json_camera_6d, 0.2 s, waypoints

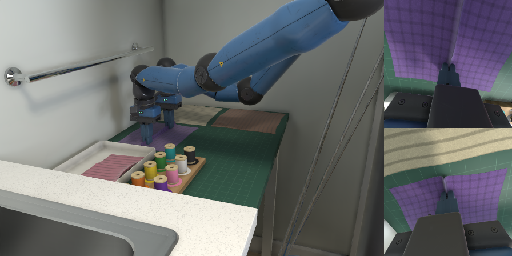R -88 -12 1264, 3 94 34, 92 11 -38, 2. L -155 42 1123, 2 94 35, 92 12 -38, 2. Base. Camera 437, -3 -94 -35
{"right": {"position": [-0.088, -0.012, 1.264], "rotation": [0.398, -0.327, 0.857, 0.917, 0.111, -0.384], "gripper": 0.002}, "left": {"position": [-0.155, 0.042, 1.123], "rotation": [0.400, -0.328, 0.856, 0.916, 0.120, -0.383], "gripper": 0.002}, "base": [0.000, 0.000, 0.000]}

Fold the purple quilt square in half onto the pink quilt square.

{"right": {"position": [-0.088, -0.010, 1.265], "rotation": [0.398, -0.327, 0.857, 0.917, 0.111, -0.383], "gripper": 0.000}, "left": {"position": [-0.155, 0.043, 1.124], "rotation": [0.400, -0.329, 0.855, 0.916, 0.119, -0.383], "gripper": 0.000}, "base": [0.000, 0.000, 0.000]}
